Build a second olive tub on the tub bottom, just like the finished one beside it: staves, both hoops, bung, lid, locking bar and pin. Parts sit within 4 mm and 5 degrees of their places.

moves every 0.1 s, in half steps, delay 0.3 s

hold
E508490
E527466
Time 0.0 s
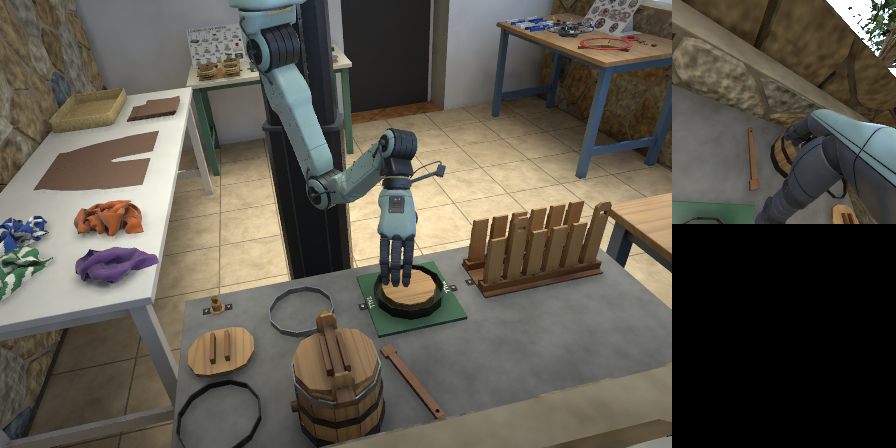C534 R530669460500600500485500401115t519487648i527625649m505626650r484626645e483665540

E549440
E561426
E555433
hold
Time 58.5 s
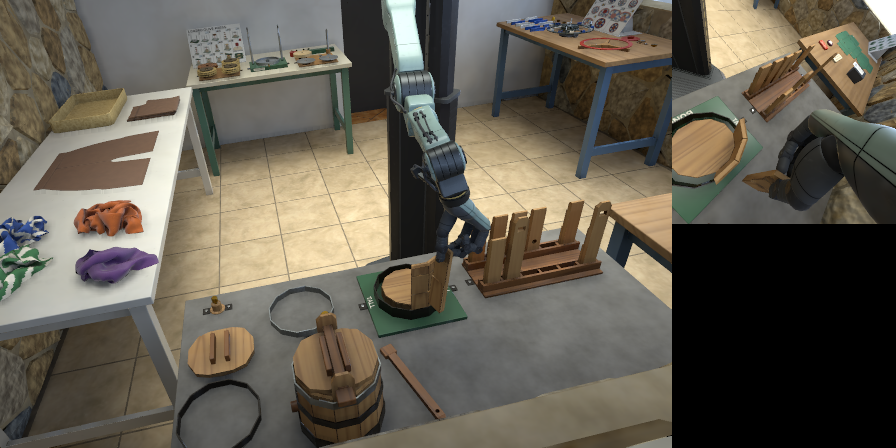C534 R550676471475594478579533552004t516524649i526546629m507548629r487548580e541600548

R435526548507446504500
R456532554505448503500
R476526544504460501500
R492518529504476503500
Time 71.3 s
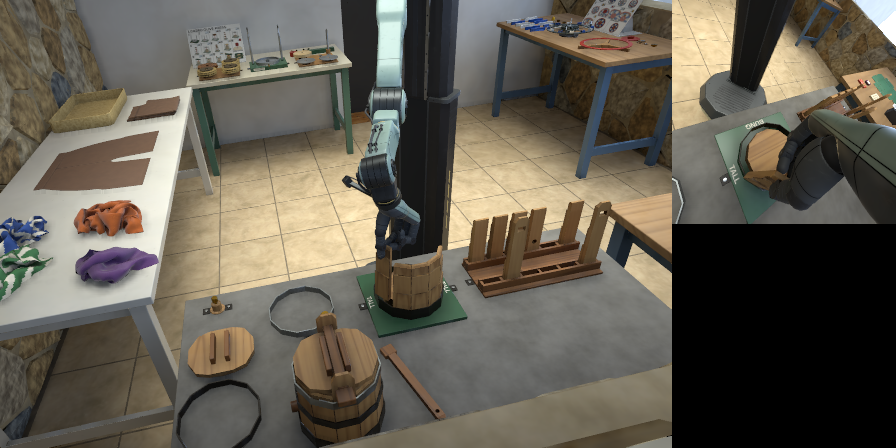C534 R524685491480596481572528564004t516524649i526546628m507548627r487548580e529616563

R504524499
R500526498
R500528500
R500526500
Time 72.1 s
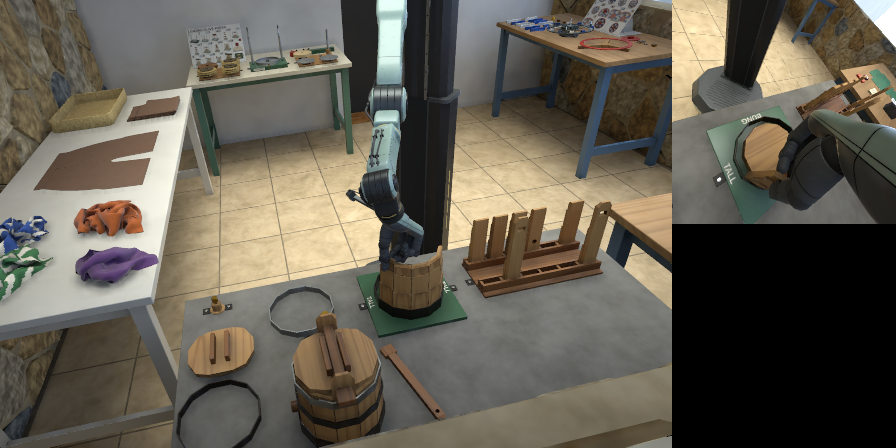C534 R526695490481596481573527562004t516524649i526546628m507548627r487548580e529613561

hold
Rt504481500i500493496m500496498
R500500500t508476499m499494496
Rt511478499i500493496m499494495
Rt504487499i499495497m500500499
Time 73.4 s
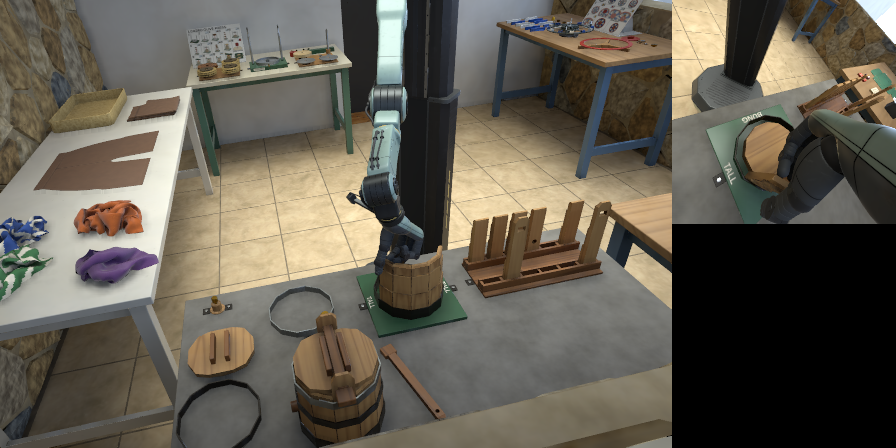C534 R526696490480596480573528562023t518501648i526542624m507545626r487548580e529613561

Rt501504501i500498500
Rt501505501
Rt502505500
R502500500t501503500i499499499
Ri499498498
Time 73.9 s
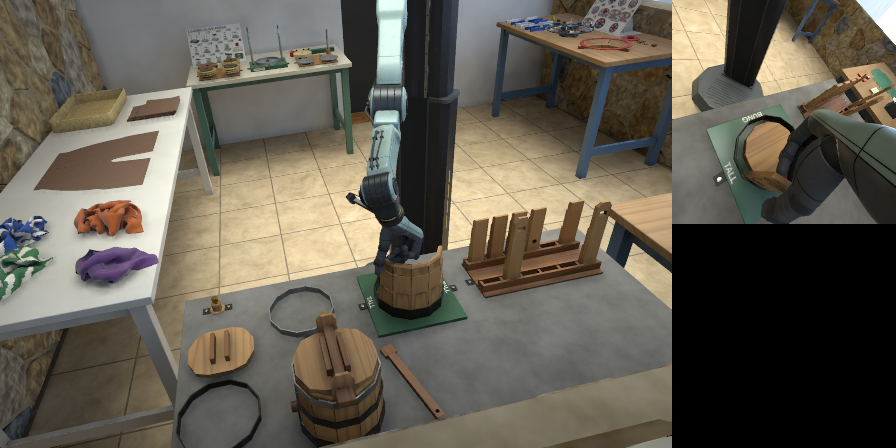C534 R526696489481596480573528562022t518503648i526543626m507545626r487548580e529613561

Ri500499499
hold
hold
R502496502i500500501
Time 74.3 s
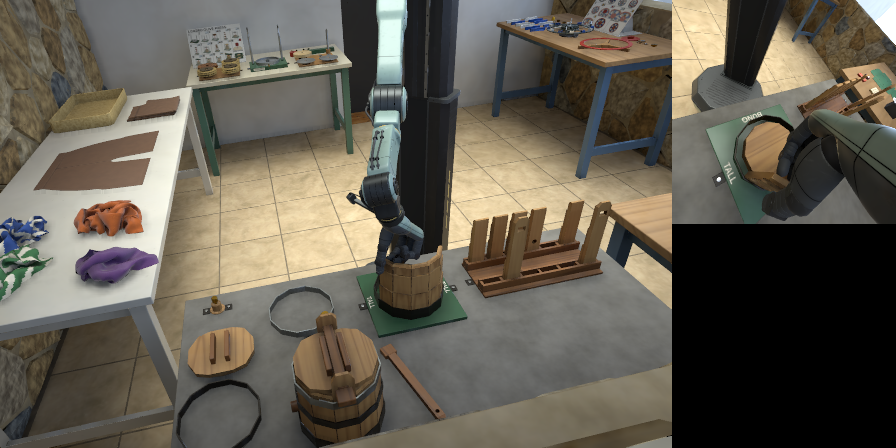C534 R526696490481596480573528562017t519507649i526541625m507545626r487548580e529613561

R505486505
R507470506
R507460508
R505464505
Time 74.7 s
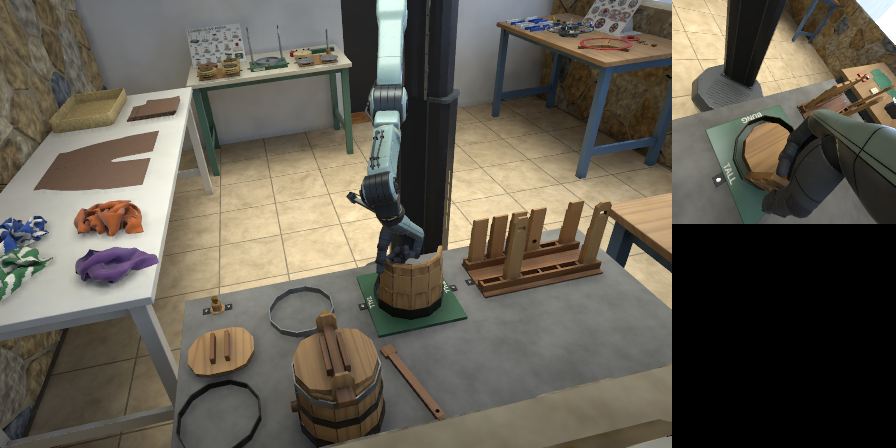C534 R527695490481596480573528562018t519507649i526541626m507545626r487548580e529614562

R502472502i500500499
R500484502
R500496500
hold
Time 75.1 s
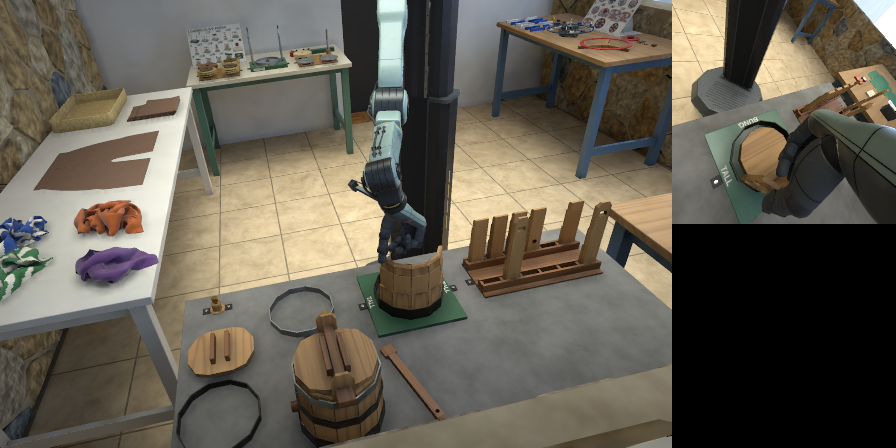C534 R528686491481596480573528562017t519507649i526541626m507545626r487548580e530617564

hold
R511496504500510498500t500519500i502525519m500523519
R524492511499520496500t500522500i505538525m501534524
R545488520499530496500t500520500i504533519
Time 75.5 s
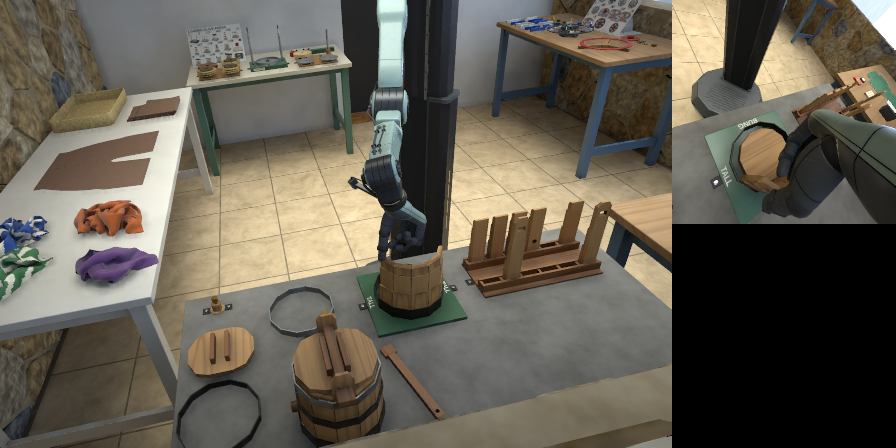C534 R528686491481596480573528562017t519507649i526541625m507545626r487548580e530617564

R562484527499542494500
R573480532497550493500t500506500
R578480535498554491500
R580480537498556491500
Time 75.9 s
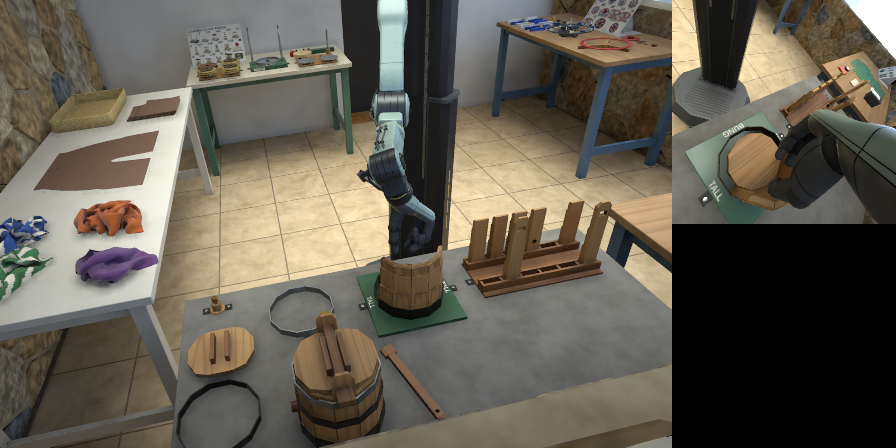C534 R537683495480597484587525543030t519529649i530579650m508579650r487548580e533623572

R580480537498556491500
R578480537498554491500
R578480537498554491500
R578482539496556491500
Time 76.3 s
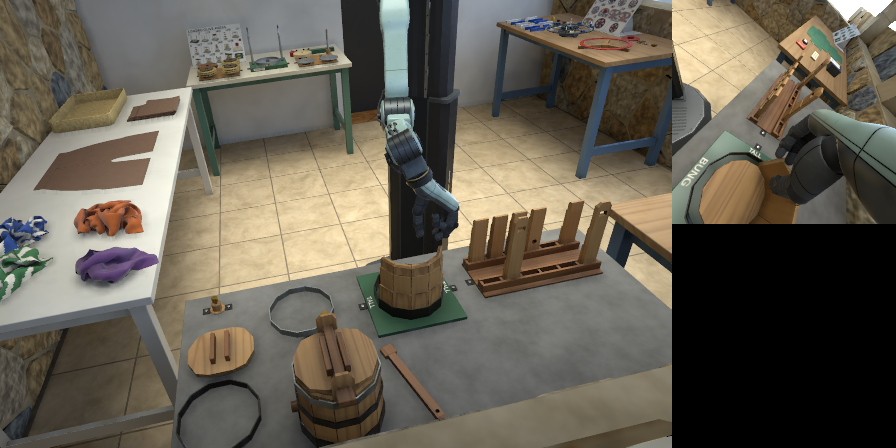C534 R557678505480598492598520497028t519532649i531579650m508579650r487548580e538632587

R578486539496554489500
R580488539496554489500
R582490540496554491500
R581494542498552491500
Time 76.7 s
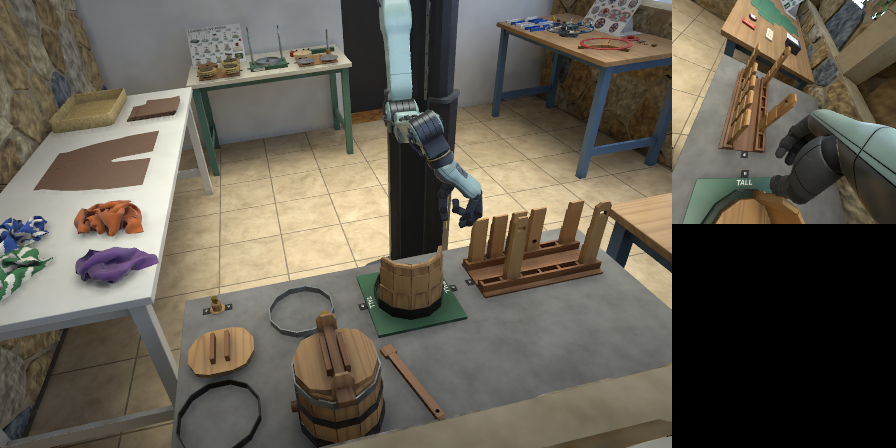C534 R575674513484599498589513456028t519533649i530579650m508579650r487548580e542638603

R578496539498548491500
R576502536496546491500
R578508537496544489500
R580512539498542489500
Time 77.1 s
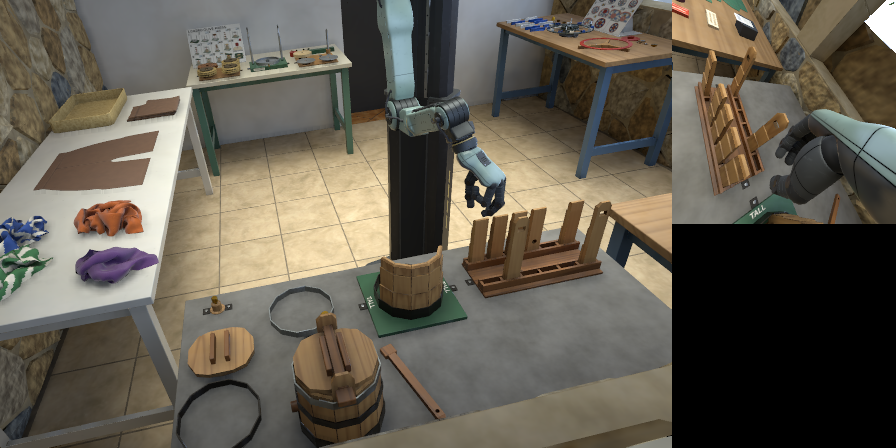C534 R593673522490599501566507425028t519533649i530579650m508579650r487548580e544641616

R580520539498542491500
R576532536497540493500
R567544530497532493500
R552552523499524494500
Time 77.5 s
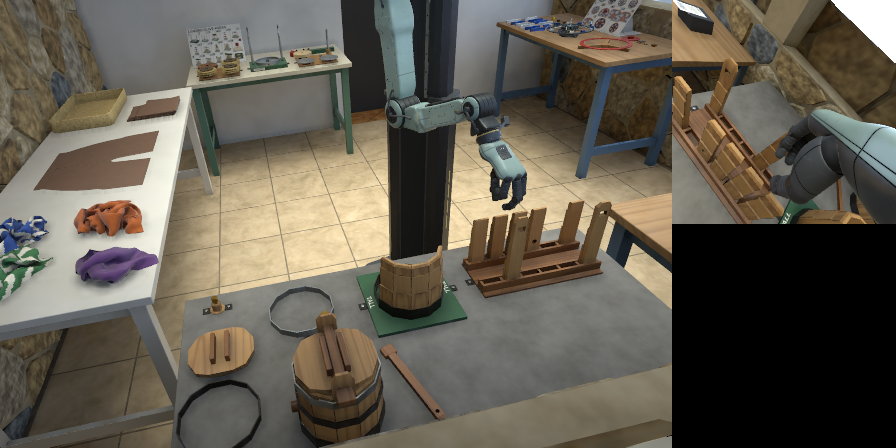C534 R611677531496600501537502407028t519533649i531579650m508579650r487548580e546642622

R530554514501514496500
R511550506
R504536503498502498500
R500522502
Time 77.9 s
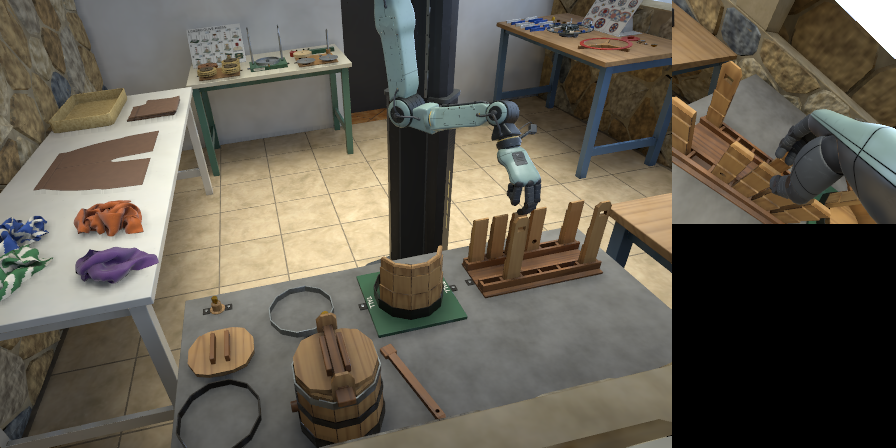C534 R621687535499600500523501403028t519533649i531579650m508579650r487548580e548641622

hold
R500502500
hold
hold
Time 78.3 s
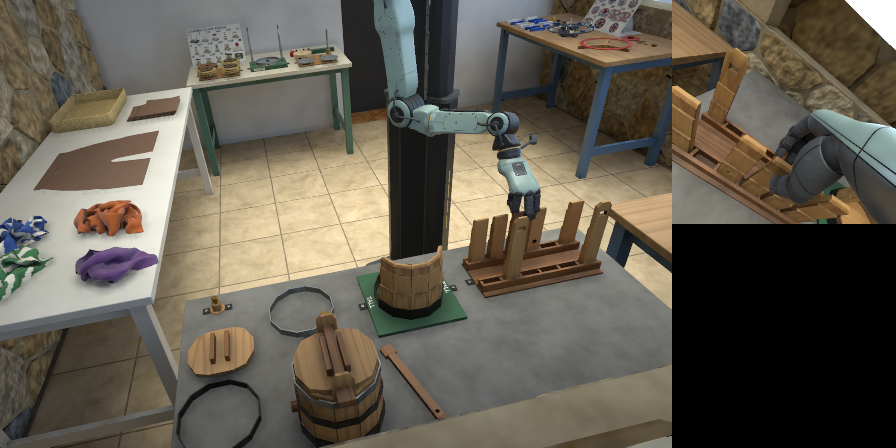C534 R621693535500600500522500402028t519533649i531579650m508579650r487548580e548642623

Rt500503500i500498500m500498500
Rt500506500i500495500m500495500
Ri500495500
Rt500505500i500495500m500495500
Rt500505500i500495500m500495500
Rt500505500i500495500m500495500
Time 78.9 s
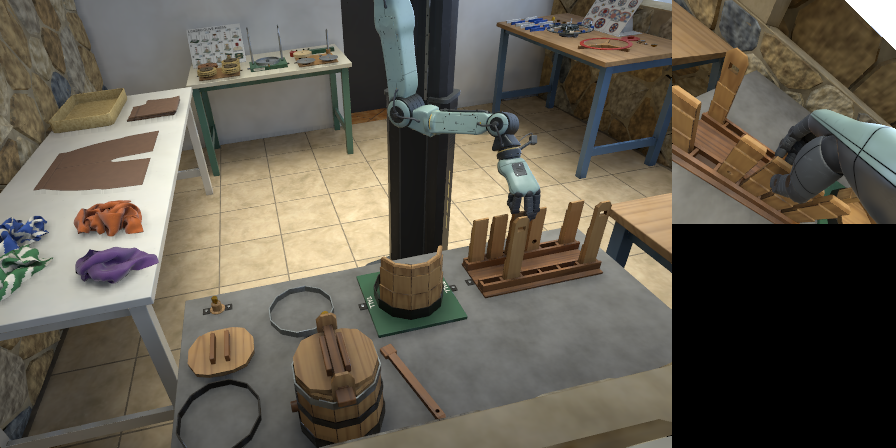C534 R621693535500600500522500402019t519537649i531575650m508575650r487548580e548642623

Rt500505500i500494500m500495500
Rt500502500i500494500m500495500
Rt501507498i500497499m500497499
Rt502519493i498493496m500493496r500500497
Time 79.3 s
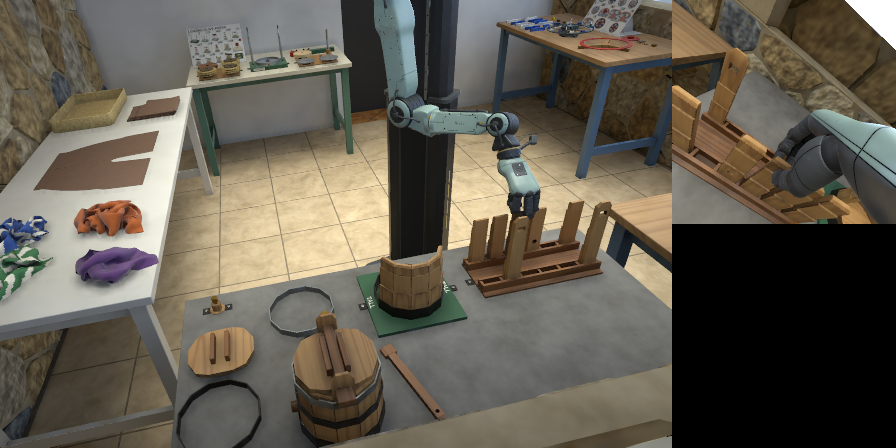C534 R621693535500600500522500402009t519542649i531570650m508570650r487548580e548642623

Rt504530487i497488494m499489493r500500496
Rt504531487i497485494m499486493
Rm499486493r500500497
Rr500500497
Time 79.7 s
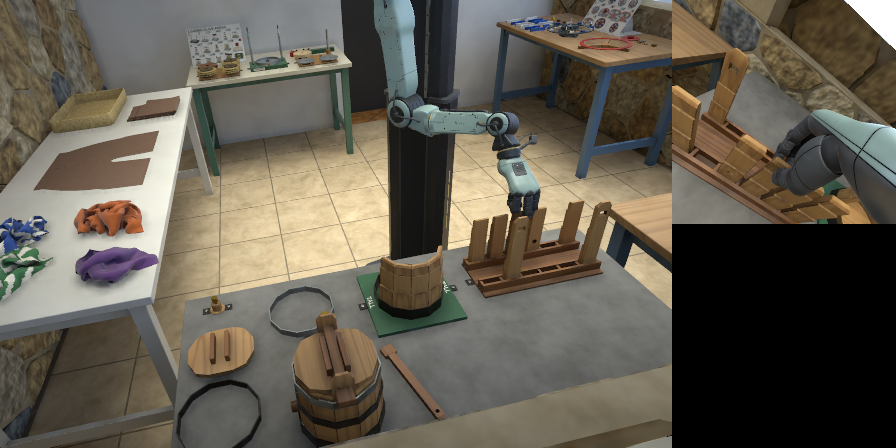C534 R621693535500600500522500402006t520544649i531569650m508569650r487548578e548642623

Rr500500497
Rt503529487r500501497
Rr500501497
R500496500
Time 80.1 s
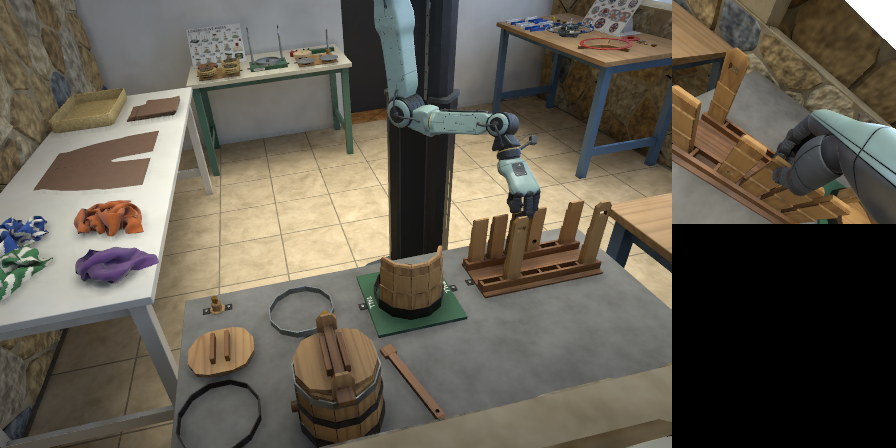C534 R621693535500600500522500402005t520545648i531569650m508569649r487548574e548642623

R500488500r500501497
R500476500
R500460502502498500500
R496452509502496500500i497484494r500502499
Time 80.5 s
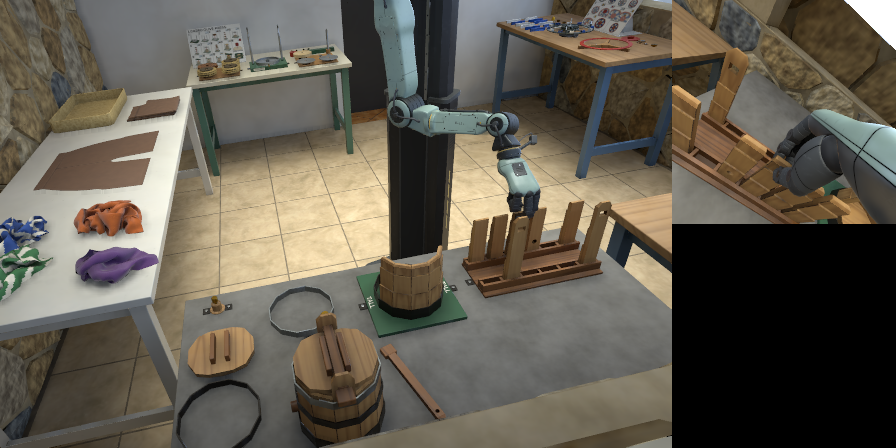C534 R621692535500600500522500402005t520545648i531569650m508569650r487549570e548642623

R489456522502492500500
R478468536502486500500
R458480542504476501500
R438490540506470501500
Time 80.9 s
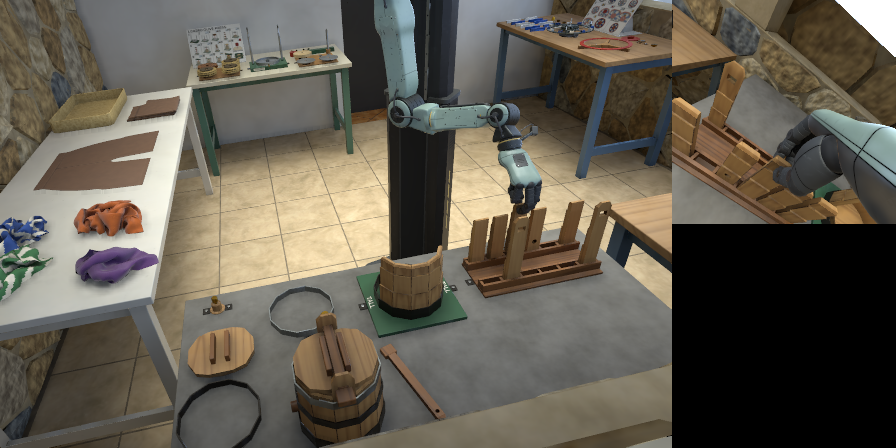C534 R620682538500600500525500403005t520545648i531569650m508569650r487552568e547642624

R425494517504468501500
R417494495504470499500
R417492478504472499500
R421492467502476500500
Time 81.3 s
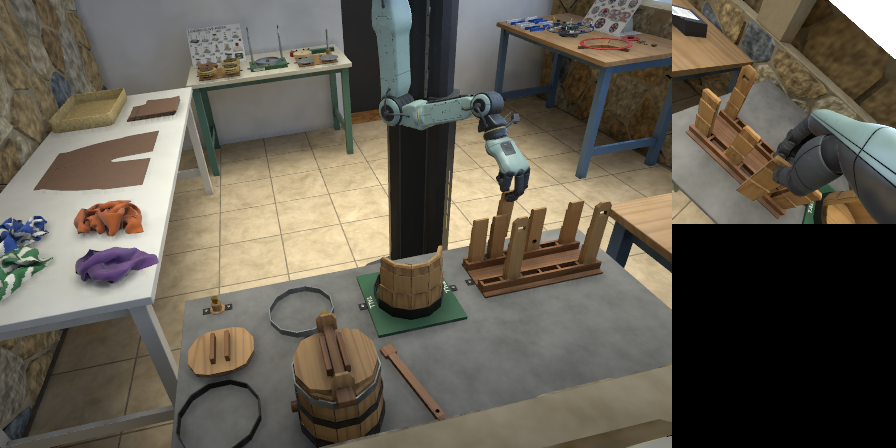C534 R608679545499600503545503411005t520545648i531569650m508569650r487552568e537642633

R423492459502478500500
R420492454500478502500
R418492452500480502500
R413492449500478500500
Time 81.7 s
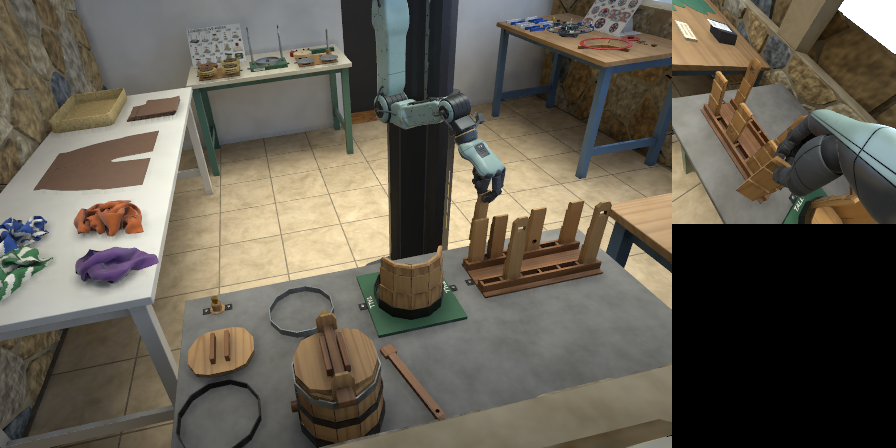C534 R592678540500600504560504420005t520545648i531569650m508569650r487552568e537642634

R407494446500476500500
R404496443498478502500
R402498443498478502500
R399500446500476502500
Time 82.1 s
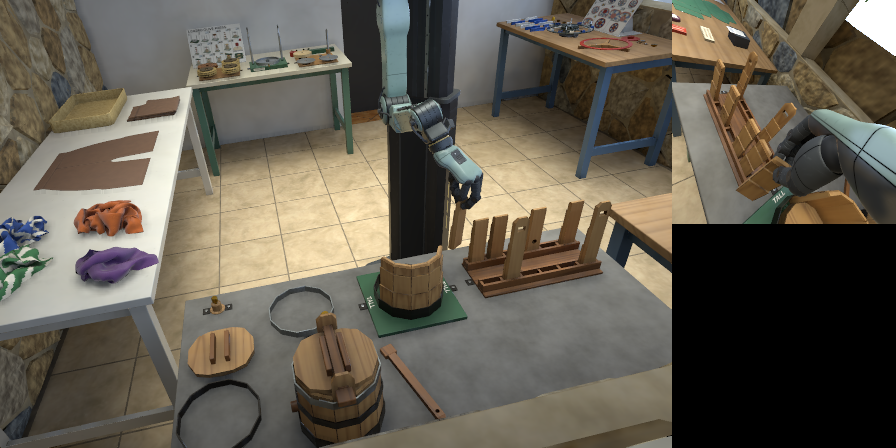C534 R570676527500600504575502434005t520545648i531569650m508569650r487552568e539642624

R398502450498476502500
R397506454498476500500
R396510458498476500500
R399512464498476502500
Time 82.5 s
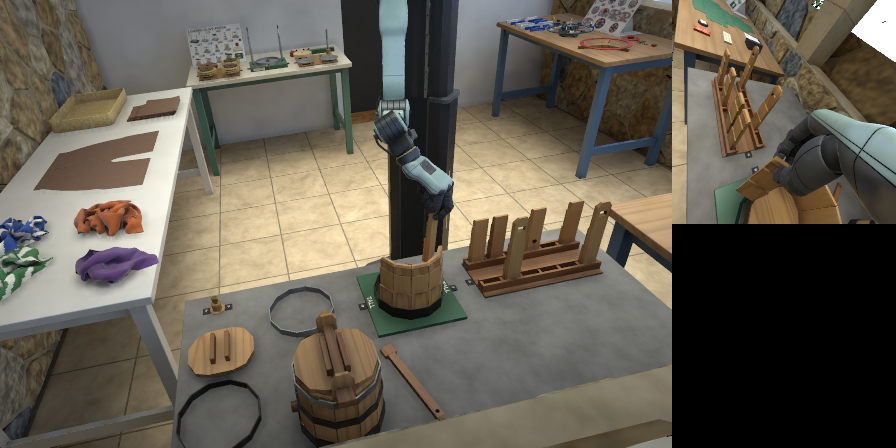C534 R550676517500600502585501447005t520545648i531569650m508569650r487552568e534639607

R404514472500478502500
R426510480500484502500
R455506489500490502500
R478504495500494502500
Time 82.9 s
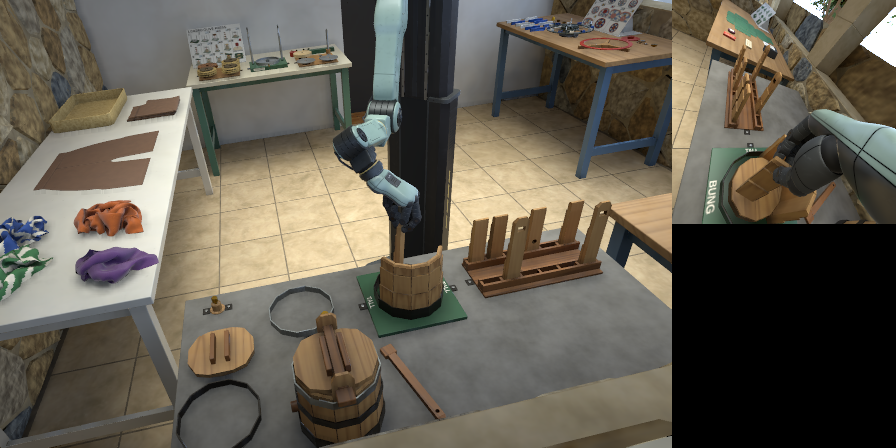C534 R527679508501600500593499464005t520545648i531569650m508569650r487552568e524633592

R490502498
hold
R500498500500500502500
hold
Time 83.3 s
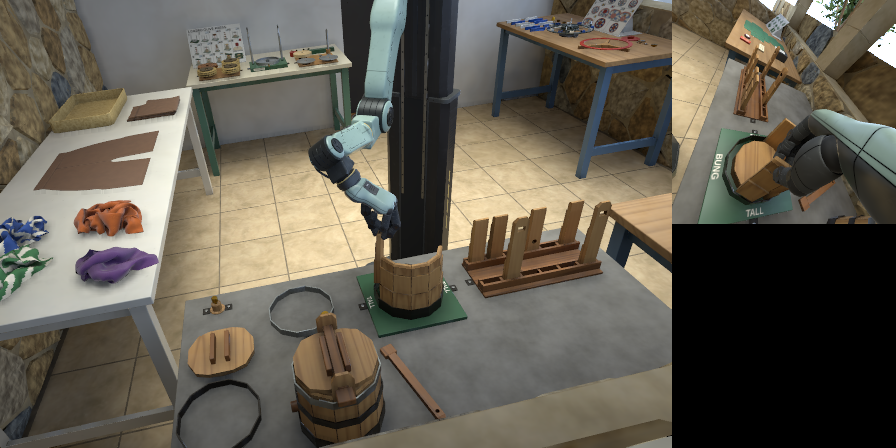C534 R518680505501600500596499471005t520545648i531569650m508569650r487552568e520631588

hold
hold
R500502500500500498500
R500504500499502496500
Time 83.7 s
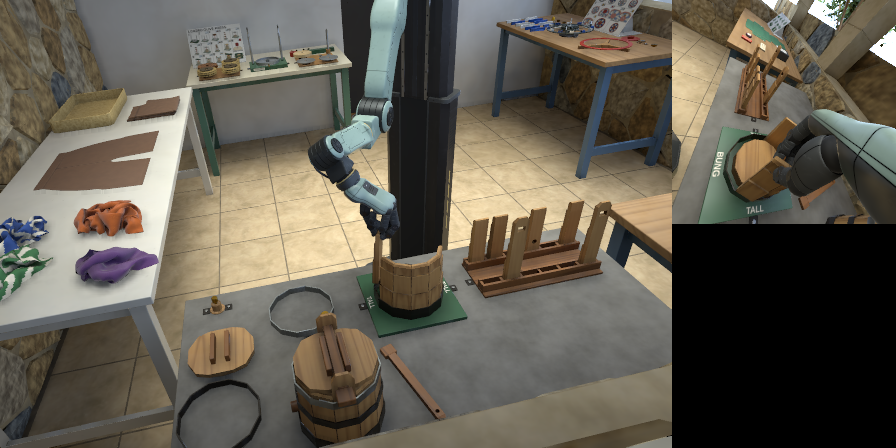C534 R518680505500600500596500471005t520545648i531569650m508569650r487552568e520631588

R498506500499502496500
R498512500499502496500t503528488i497484493m498485492
R500516500
R502520502498500498500
R500524500
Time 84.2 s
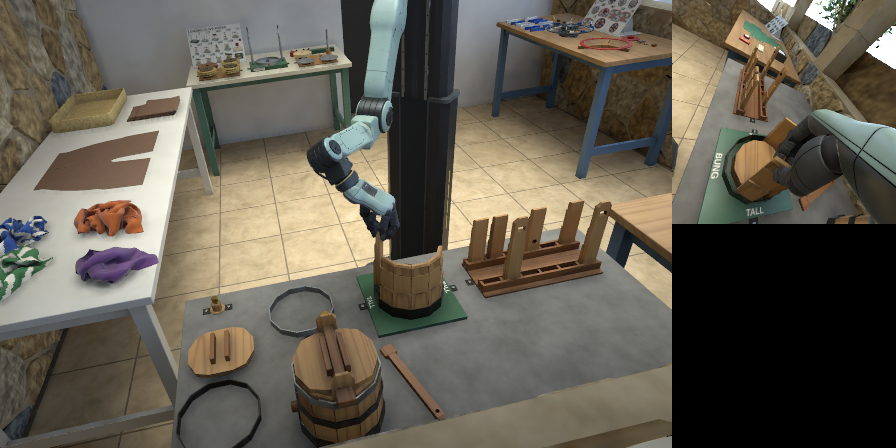C534 R518682505503600499595497469005t519545648i530569650m508569649r487552568e520631588

R500528500
R500526500
R500522500
R500516500
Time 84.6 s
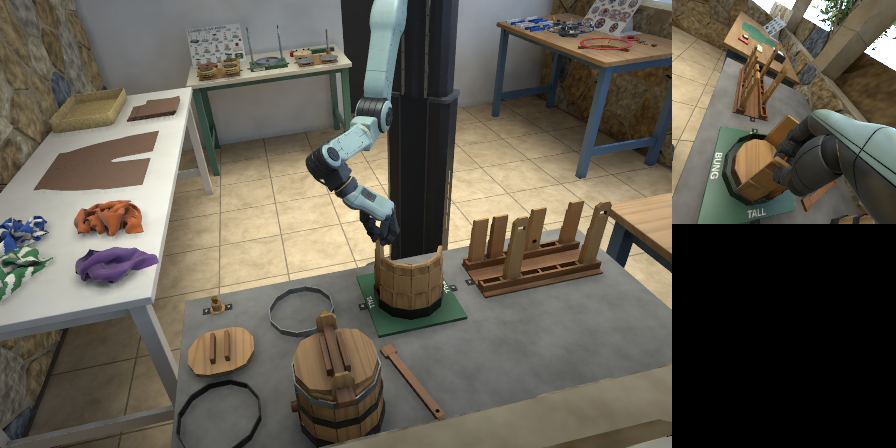C534 R518687505504600499595496469005t519545648i530568650m507569649r487552568e520631589

R500510500
hold
hold
R500504500t502515495i499492497m500493497
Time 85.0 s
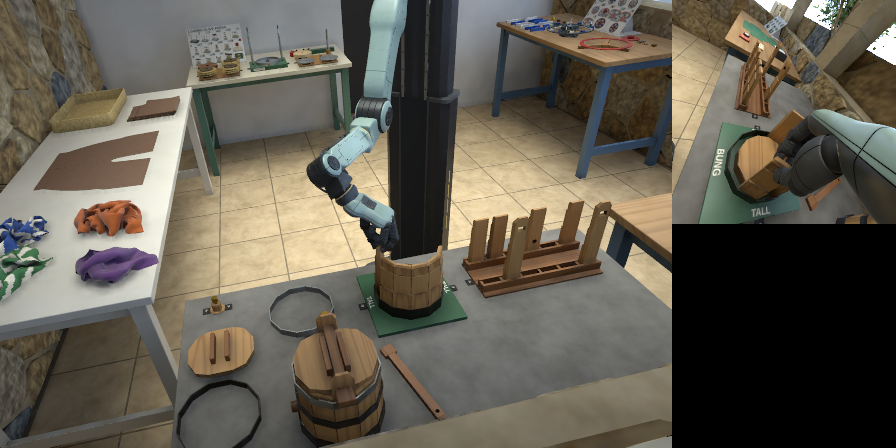C534 R518691505504600499595496469005t519545648i530568650m507569649r487552568e519631588

Rt500501500i500499500m500499500
Rt500499500i500501500m500501500
hold
Rt500500499i500501500m500501500
Ri500501500m500501500
Rt500496500i500505500m500505500r500500501
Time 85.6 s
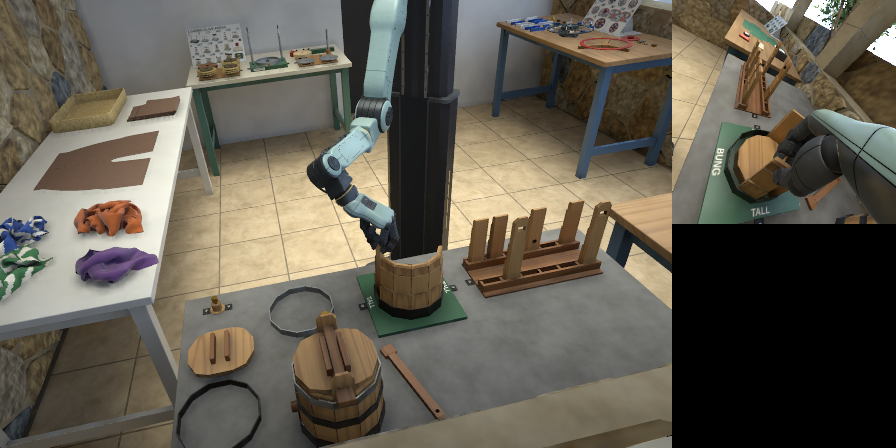C534 R518691505504600499595496469008t519542649i530570650m507570650r487552568e520631589

Rt500493501i500507500m500508500r500498505
Ri500505500m501506500r500497508
Rt501497500m501502500r500497508
Rm501499500r500499506
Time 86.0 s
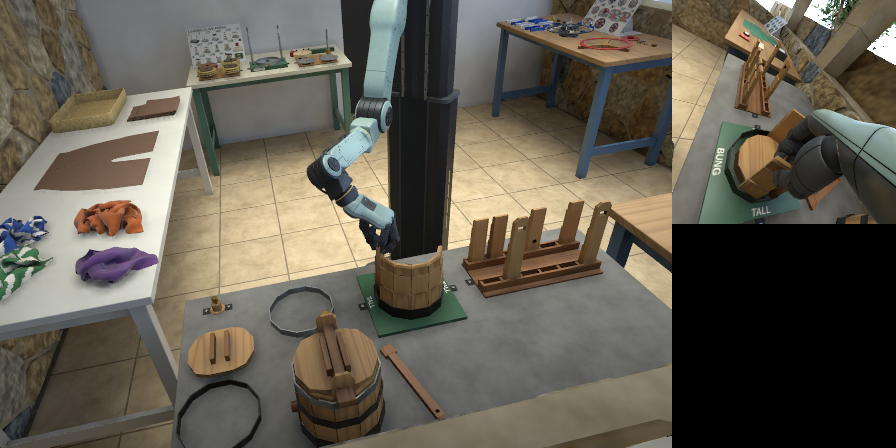C534 R518692505504600499595496469017t519539648i530574650m507575650r487551569e520631589

hold
Rr500500502
hold
hold
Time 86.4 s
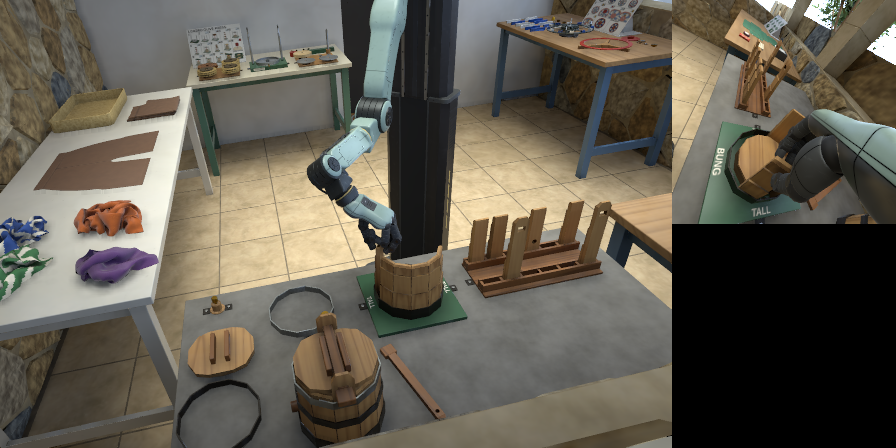C534 R518692505504600499595496469022t519536648i530577650m508577650r487549578e520631589

R500488500t500497500i500503500m500503500r500500501
R502474500
R508460500502502500500
R518452502502506500500
R541454500500512500500
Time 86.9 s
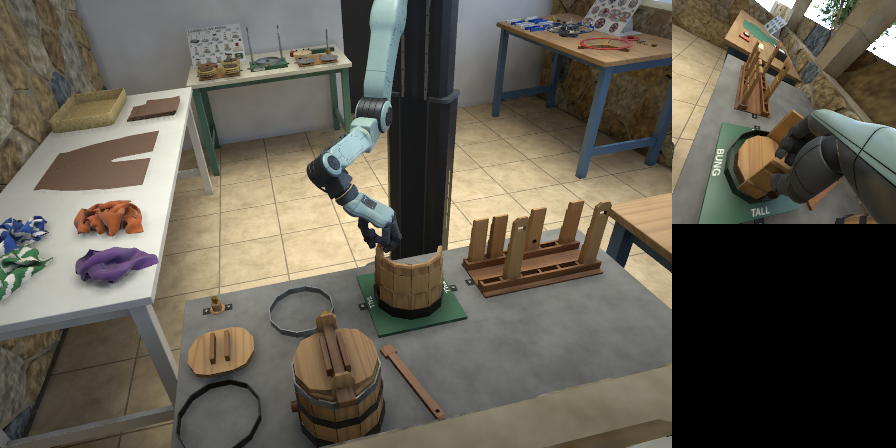C534 R518689505504600499595496469026t519534648i530579650m508579650r487549580e520631589

R566462499502520500500
R588472500502528502500
R604480499502534502500
R610486501502536502500
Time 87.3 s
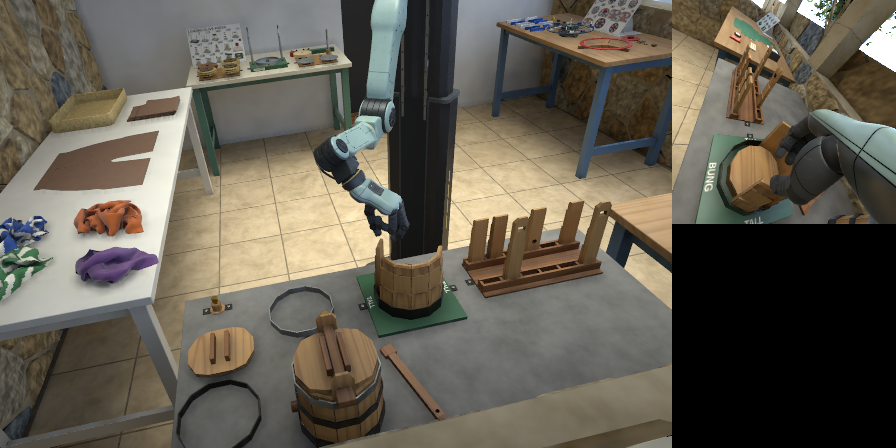C534 R527679505503600500592497460027t519533648i530580650m508579650r487549580e524634593

R613486499500538500500
R613484499500538500500
R612482501500536500500
R612482501500534500500
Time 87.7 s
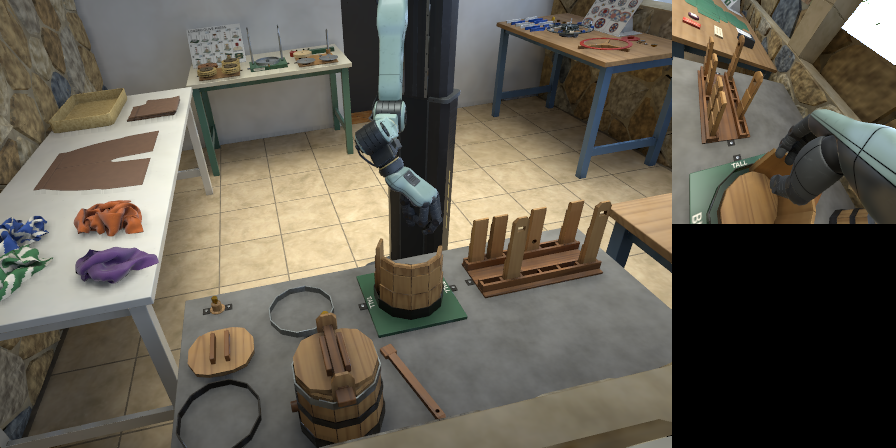C534 R554674505501600501575500434027t519533648i530580650m508579650r487549580e535638603

R612482503498534500500
R612480503498536500500
R609480505498534500500
R609484507498532500500
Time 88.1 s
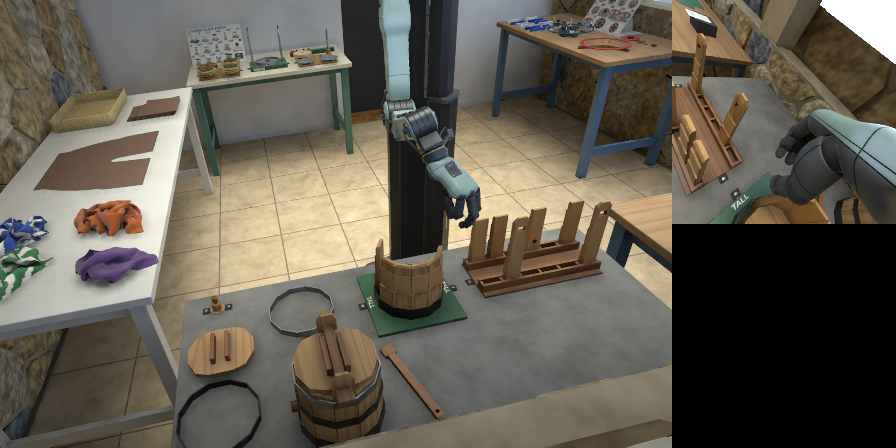C534 R579670506500600501554501416027t519533648i530580650m508579650r487549580e542639608

R607492506498532500500
R592506507500526500500
R574518505500520498500
R546534504498514498500
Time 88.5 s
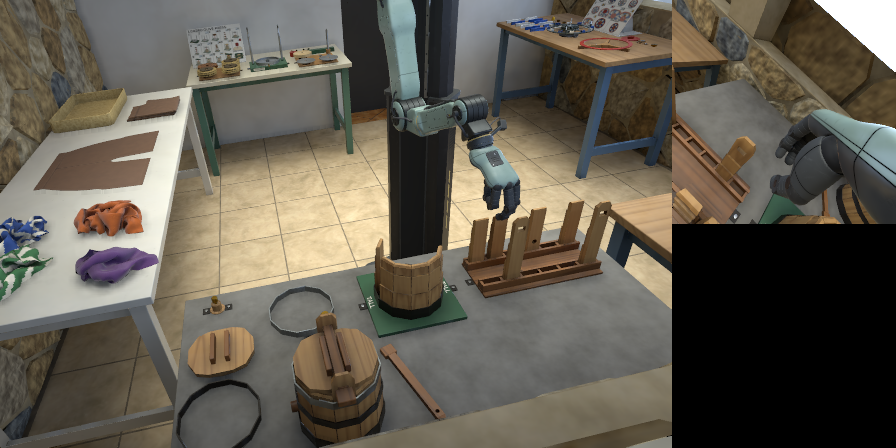C534 R603668507499600500531500405027t519533648i530580650m508579650r487549580e551638607

R522544503
R508554502500502498500
R500558500
R498556500
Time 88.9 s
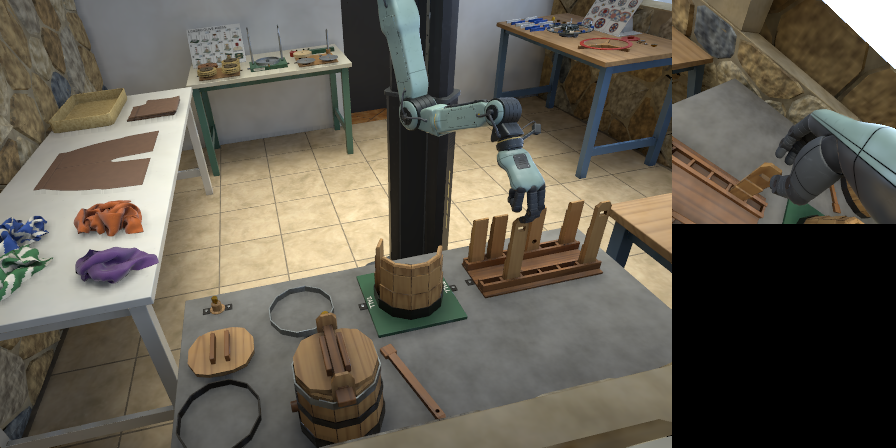C534 R612675508500600500523500403027t519533648i530580650m508580650r487549580e555638606

R500552500
R500540502
R500526502
hold
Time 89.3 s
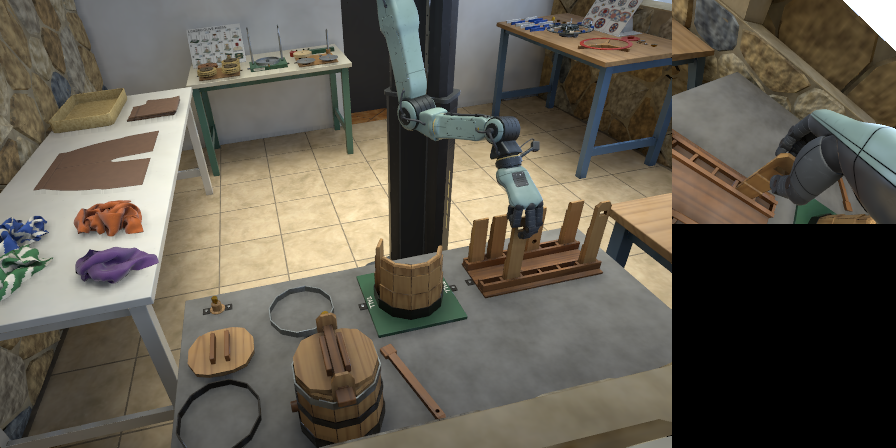C534 R612688508500600501522501403027t519533648i530580650m508580650r487549580e554638607

hold
R498500500
hold
R500500500
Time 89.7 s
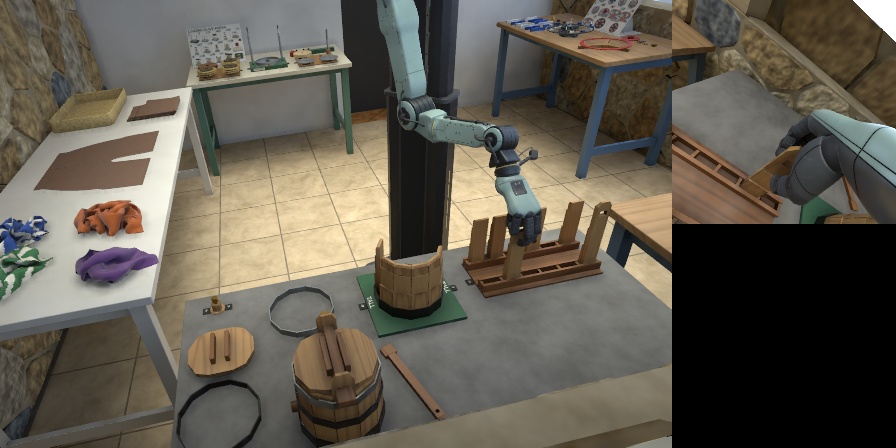C534 R612691508500600500522500403027t519533648i530580650m508580650r487549580e554638608

hold
Rt500503500i500496500m500497500
Rt500505500i500495500m500495500
Ri500494500
Rt500504500i500494500m500495500
Rt500503500i500494500m500495500
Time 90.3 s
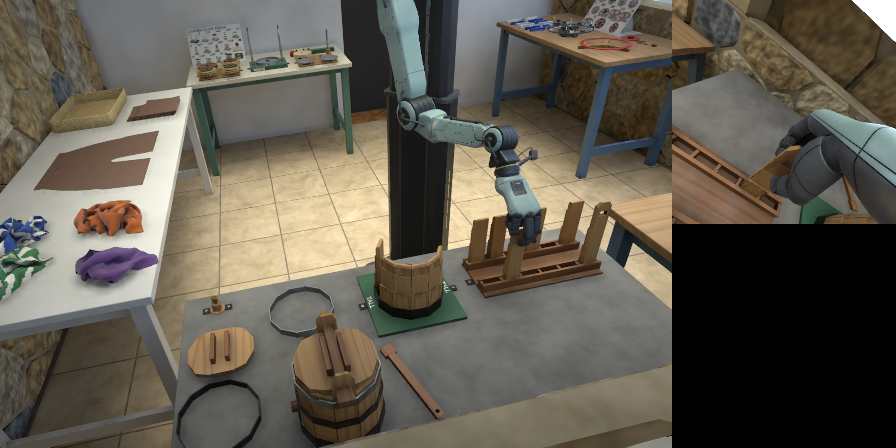C534 R612691508500600500522500403022t519535648i530576650m508577650r487549580e554638608

Rt500503500i500494500m500495500
Rt500503500i500494500m500495500
Rt500503500i500494500m500495500
Rt500499500i500499499m500495500
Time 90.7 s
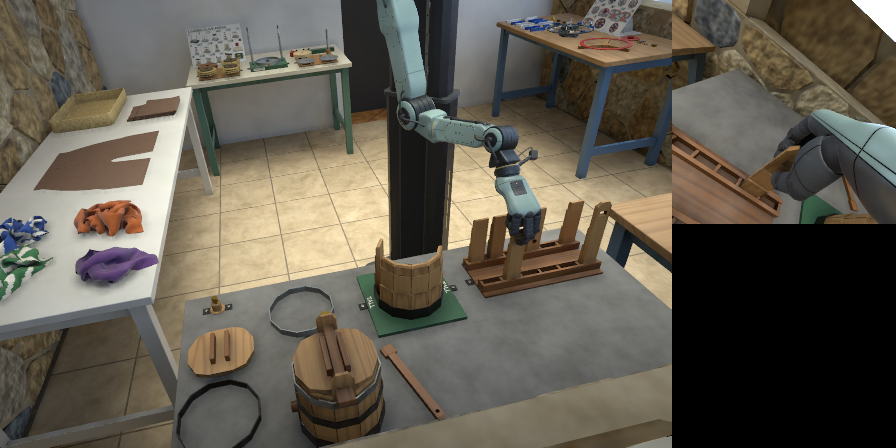C534 R612691508500600500522500403011t520540648i531569650m508571650r487549580e554638608

Rt500501500i500498499m500499500
Rt501513496i499493497m500496497r500500498
Rt502525492i497487496m499491495r500500496
Rt504533487i496483494m499487493
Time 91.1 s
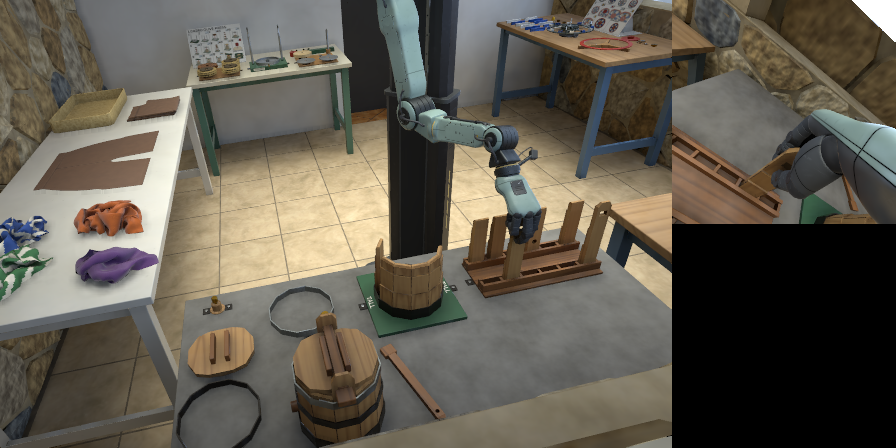C534 R612691508500600500522500403009t520539649i531567650m508566650r487549580e554638608

Rt504531487r500500496
Rt504531487i497483493m499486493r500500497
Rr500500497
Rr500501497
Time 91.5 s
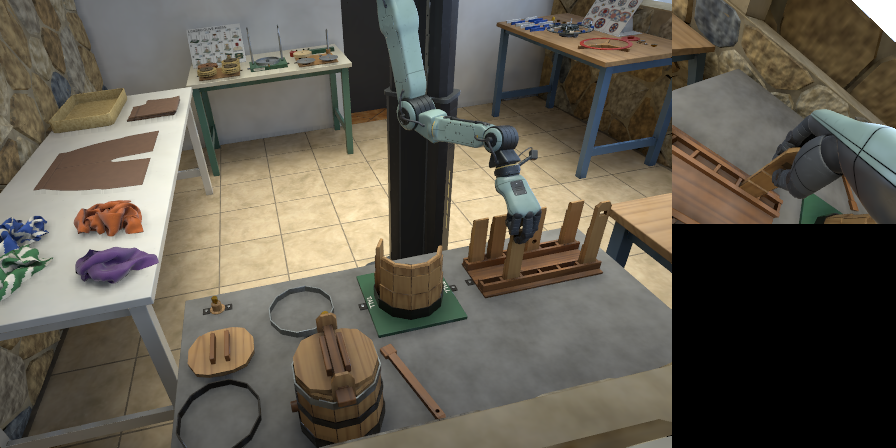C534 R612691508501600500522500403005t519542648i531565651m508566649r487549576e554638608

hold
Rr500501497
R500496502
R500486502r500501497
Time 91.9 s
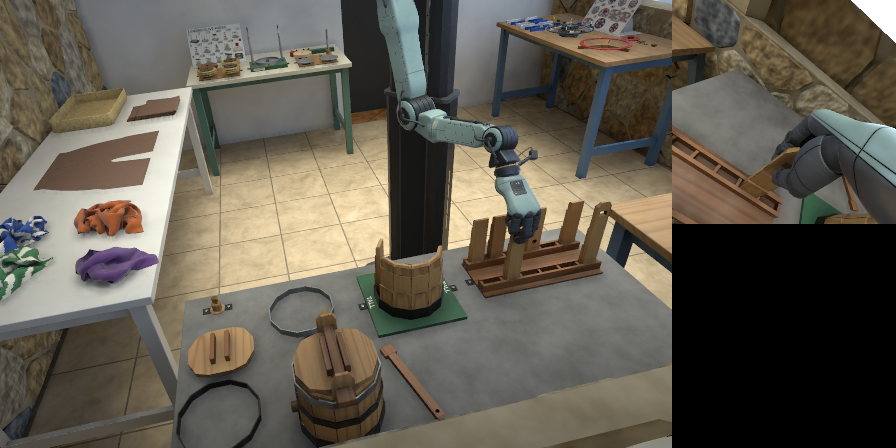C534 R612691508501600500522500402005t520542648i532565651m507566649r487549572e554638608

R500468498
R499452496
R490448490500496502500r500501499
R476452477500492502500
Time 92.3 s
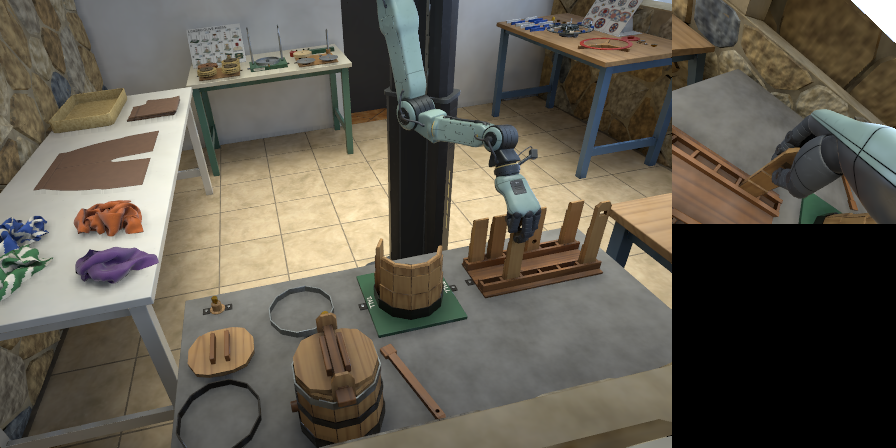C534 R612689508501600500522500402005t520542648i532565651m507566649r487550569e554638608

R462462459500486502500
R444474443500480502500
R430480432497474504500
R423484429497472504500
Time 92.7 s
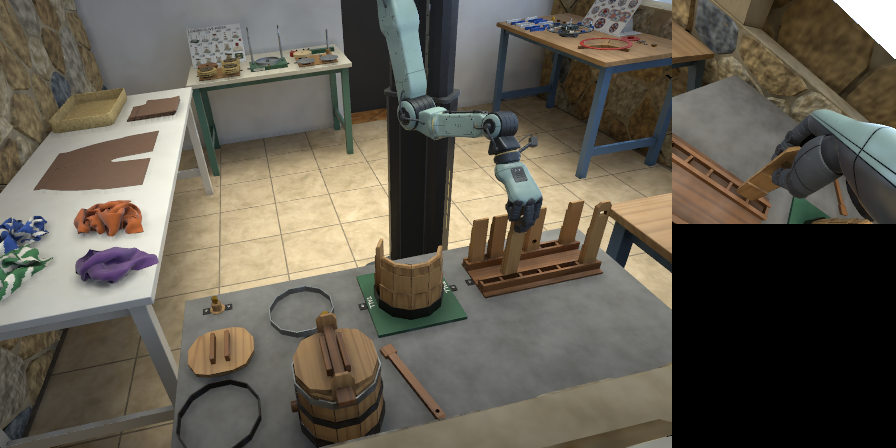C534 R607677502499600499528499404005t520542648i532565650m507566650r487552567e554637604

R417484429497470504500i495483492
R414484433497468505500
R411486436497466505500
R408484442497466504500
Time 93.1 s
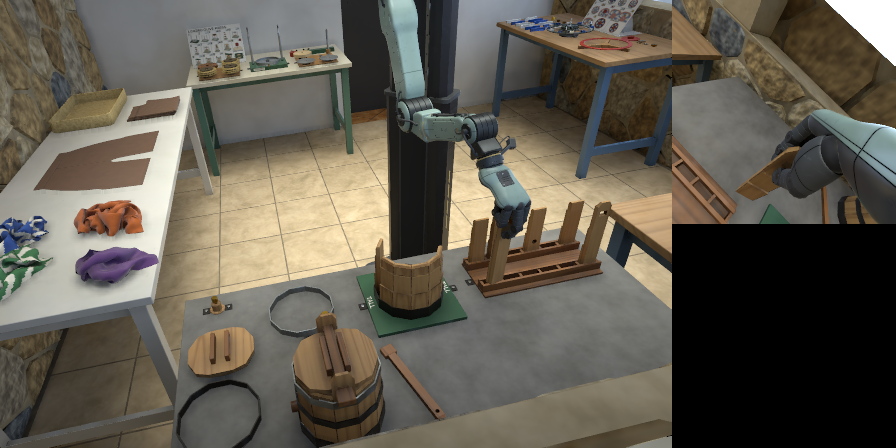C534 R593674489497600498546499411005t520542648i532565650m507566650r487552567e550634593

R405484447499464504500
R401484455499462506500
R400484462499462506500
R398484472501460504500
